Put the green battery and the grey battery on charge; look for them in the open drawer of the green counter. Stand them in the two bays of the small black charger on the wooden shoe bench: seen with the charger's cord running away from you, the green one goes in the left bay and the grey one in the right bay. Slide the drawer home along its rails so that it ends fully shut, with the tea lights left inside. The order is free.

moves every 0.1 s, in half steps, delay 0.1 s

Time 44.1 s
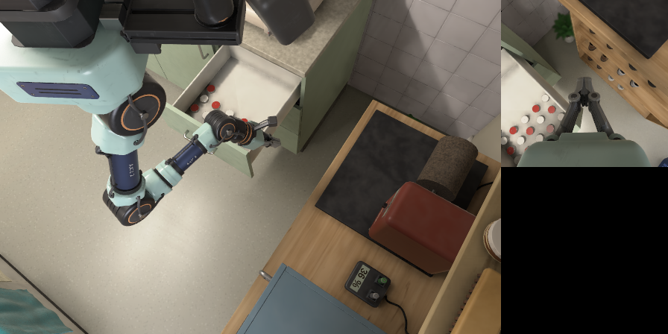C568 R493765370561578514523499403000e407713305

R394518517500476504500
R394520513500474506500
R402518509500474508500
R410518505498476508500
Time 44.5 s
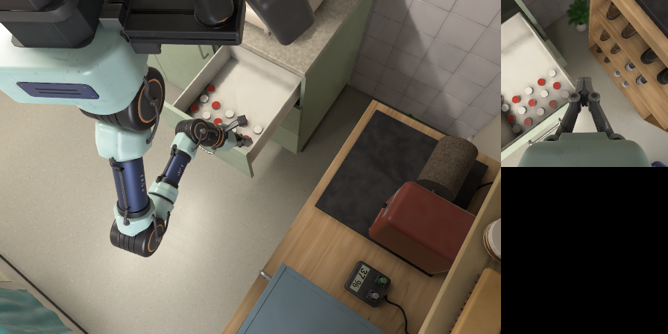C568 R471769373556580524540500408000e424707285

R416518501498476508500
R418518501496476508500
R418520503496476508500
R418524509498476506500
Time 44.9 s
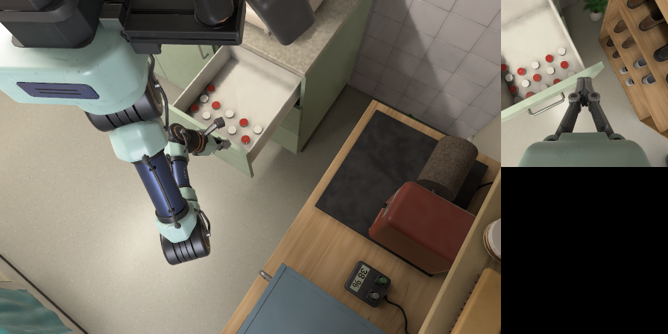C568 R453772373548582531555500416000e454705286

R414534515500474502500
R408542523500472500500
R406550535502470498500
R411554543504472496500
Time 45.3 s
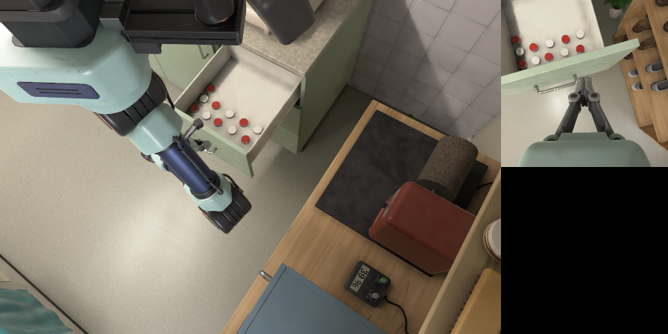C568 R435781378542581542571500429000e468711308

R425554551506474494500
R439550561508476496500
R471534558506484498500
R497518554502490500500
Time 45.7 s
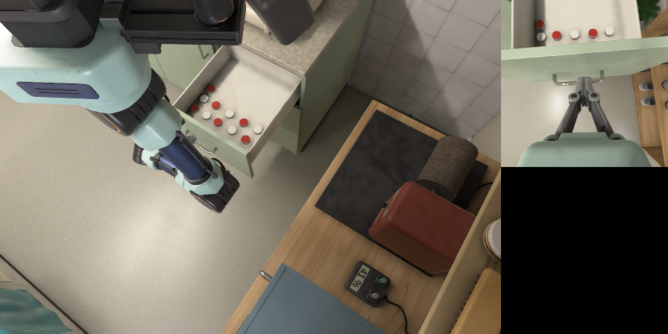C568 R423791390538577552581500442000e458717317

R515506544500496500500
R522500536
R528500540502500500500
R535498550
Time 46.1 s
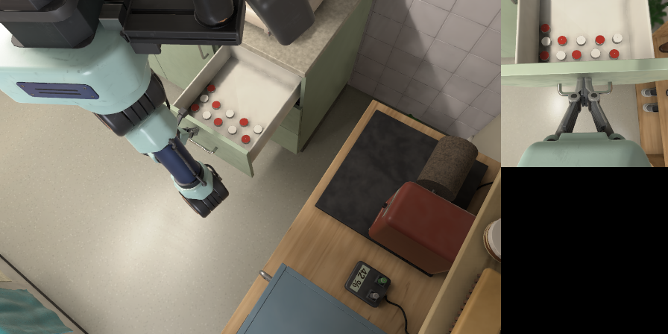C568 R426792398537577552582500443000e452718314

R547498567
R553498577
R559498585502500498500
R561496589
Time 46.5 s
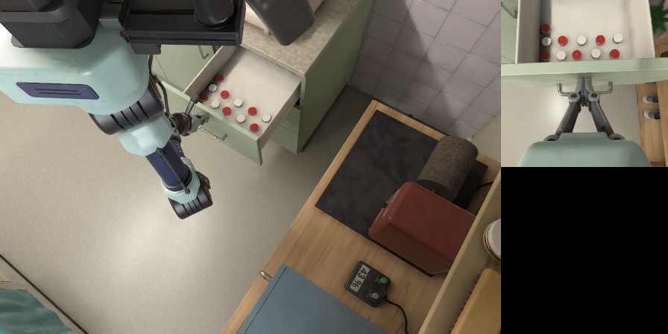C568 R437792413537577553582500443000e441720316

R561496589502500498500
R561498589
R559498587
R561498589502500498500
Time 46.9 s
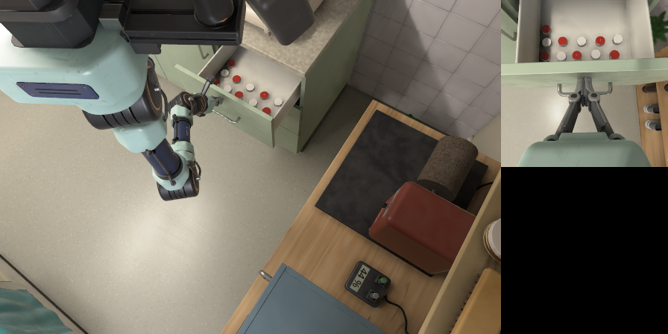C568 R450792432537576553582500443000e434722329

R561496589
R561496587
R557498585502500500500
R555498581
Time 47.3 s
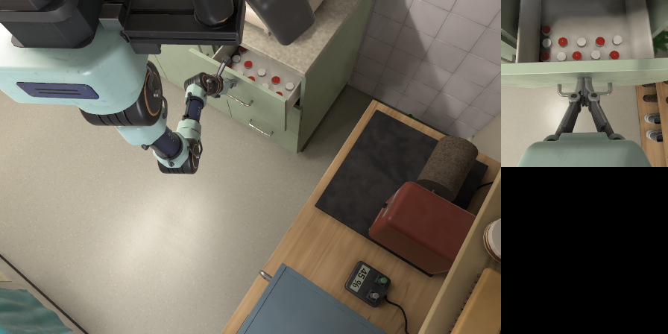C568 R463792450537575554582500443000e435722347

R549498571
R541498561
R533498548502500498500
R529498542
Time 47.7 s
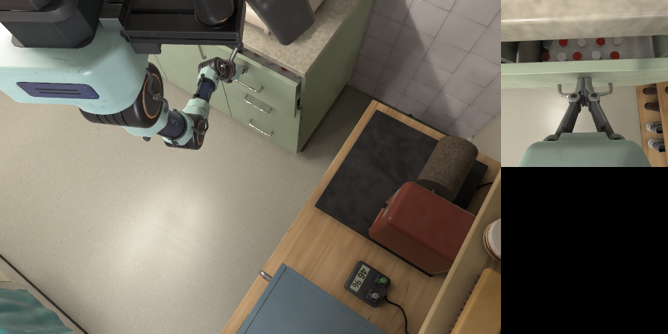C568 R472792464538575555582500443000e438718363

R522498532
R518498524
R510500512
hold
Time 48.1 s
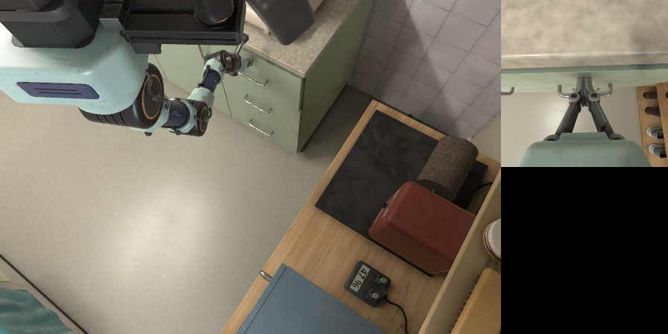C568 R476792469538574555582500443000e440716369

R500500500
hold
hold
R502500504
R504500508
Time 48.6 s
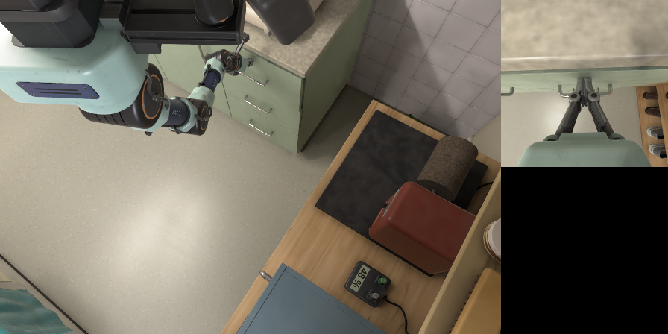C568 R476792469538574555582500443000e440716369

R508500512
R510500514
R508498512
R506500508
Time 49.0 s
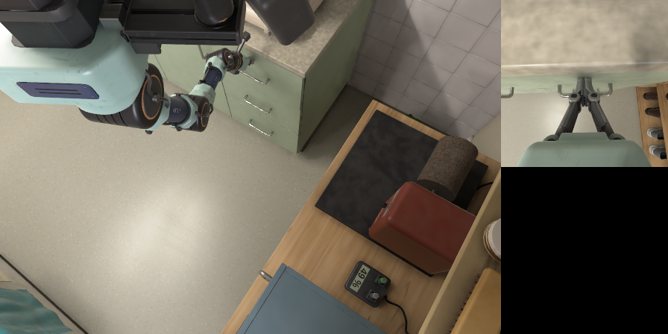C568 R477792471538574555582500443000e441714372

R506500508
R510500512
R512498516
R514496520
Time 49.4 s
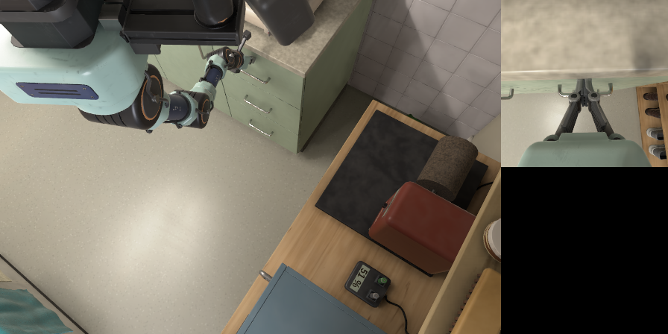C568 R477792472538575555582500443000e442713374

R504498504
R504496504
hold
hold
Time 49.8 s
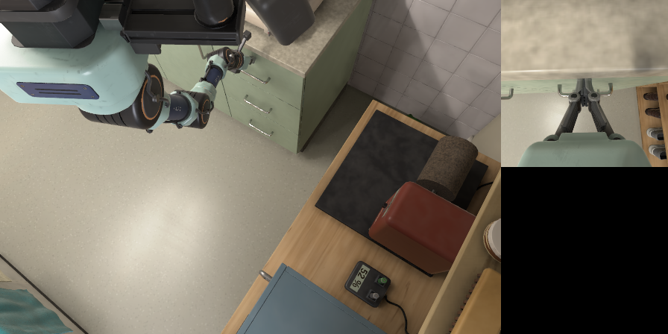C568 R477792472538575555582500443000e442714373

hold
hold
R496494494
R486492480500502500540
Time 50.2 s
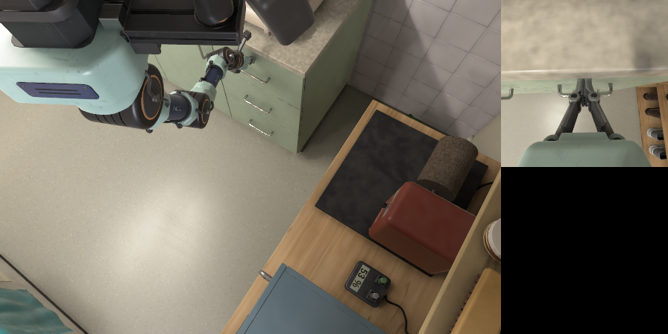C568 R477792472538574555582500443000e441714372

R471490458500502500540
R461482444500500500540
R455470433500500500540
R453458431500500500540
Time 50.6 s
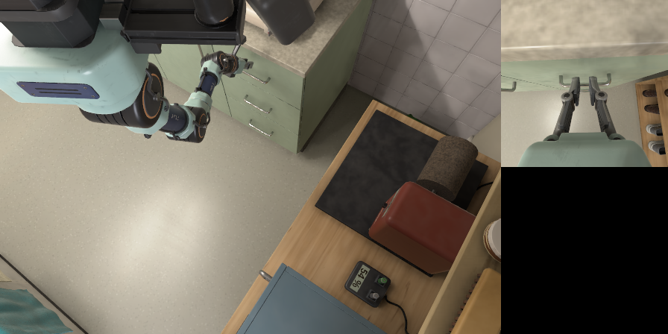C568 R471788462538575555582500443029e437720356

R457454437500500500540
R463456448500500498540
R474468466502500498531
R482478478
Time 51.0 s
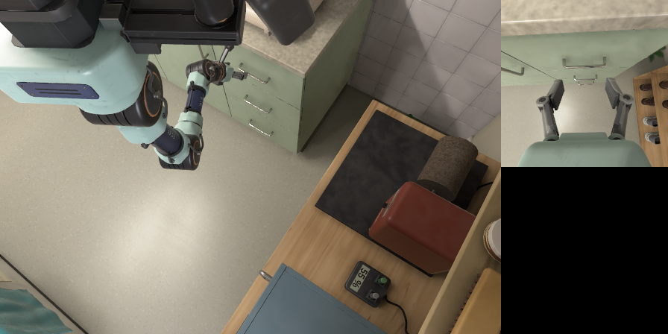C568 R462779450538574555582500443085e434722342

R492488488500500500500
hold
hold
hold
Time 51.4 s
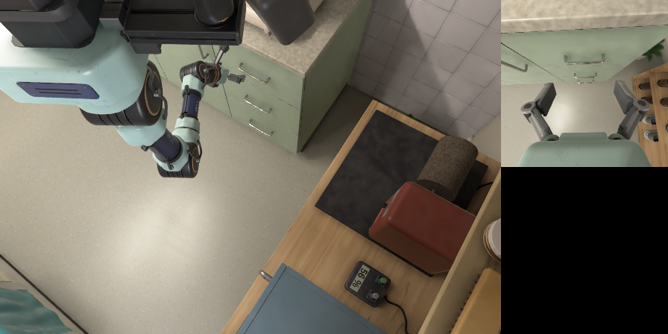C568 R461777448538574555582500443096e434723340

hold
hold
hold
hold
hold
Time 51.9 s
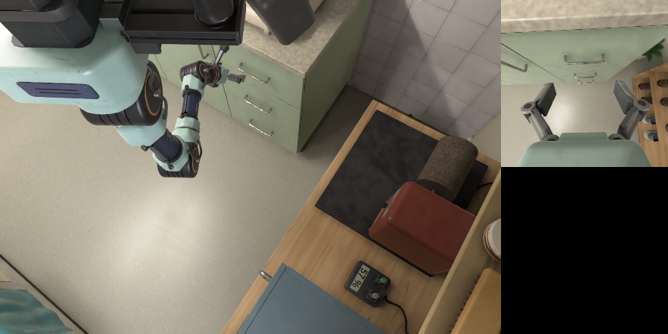C568 R461777448538574555582500443096e434723340

hold
hold
hold
hold
hold
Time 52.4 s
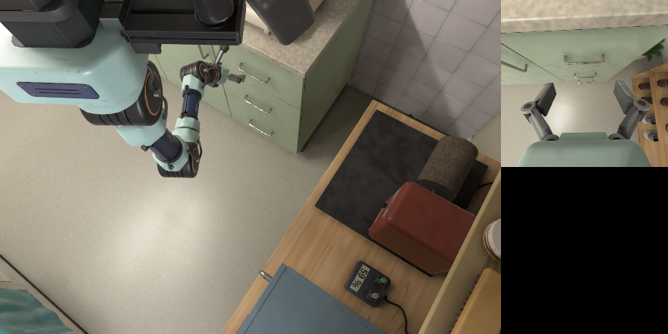C568 R461777448538574555582500443096e434723340

hold
hold
hold
hold
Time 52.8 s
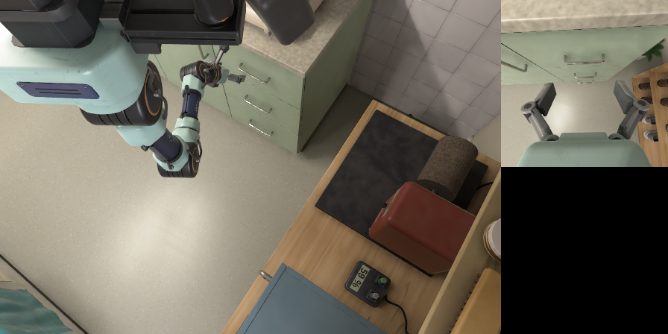C568 R461777448538574555582500443096e434723340

done
